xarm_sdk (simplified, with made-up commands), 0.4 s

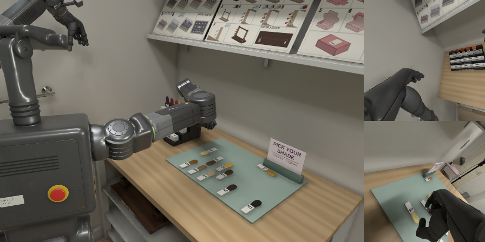R 377 -653 125, -1 -1 -100, -75 -66 1, 17, tips 17 25 106, 17 69 108, 7 44 74, -10 40 66, -22 39 59. L 512 -123 508, 7 -4 -100, -86 50 -8, 96, tips 15 12 123, 21 -106 124, 4 -106 125, -13 -107 122, -28 -104 102. Base. Camera -660 -179 650, 87 -30 -39, -31 -95 3
right.set_servo_cartesian([377.1, -652.8, 125.4, 179.2, 0.0, -48.4])
right.set_gripper_position(149)
right.move_thumb(17.0, 24.7, 106.4)
right.move_index(16.9, 69.1, 107.8)
right.move_middle(6.5, 44.0, 73.9)
right.move_ring(-9.7, 40.2, 65.7)
right.move_little(-21.6, 38.9, 59.5)
left.set_servo_cartesian([511.6, -122.9, 508.0, -175.6, 0.2, -120.0])
left.set_gripper_position(850)
left.move_thumb(15.1, 12.0, 123.1)
left.move_index(21.1, -105.7, 124.2)
left.move_middle(4.0, -106.2, 125.3)
left.move_ring(-12.5, -106.9, 121.5)
left.move_little(-28.1, -104.4, 102.2)
base.move(0.0, 0.0, 0.0)

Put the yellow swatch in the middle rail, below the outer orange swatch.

right.set_servo_cartesian([356.4, -682.5, 55.8, 178.3, -11.0, -70.9])
right.move_thumb(16.9, 24.7, 106.4)
right.move_index(16.6, 69.2, 107.8)
right.move_middle(6.5, 44.0, 74.0)
right.move_ring(-9.8, 40.4, 65.5)
right.move_little(-21.0, 39.6, 58.6)
left.set_servo_cartesian([511.5, -122.9, 508.0, -175.5, 0.2, -120.0])
base.move(0.0, 0.1, 0.0)
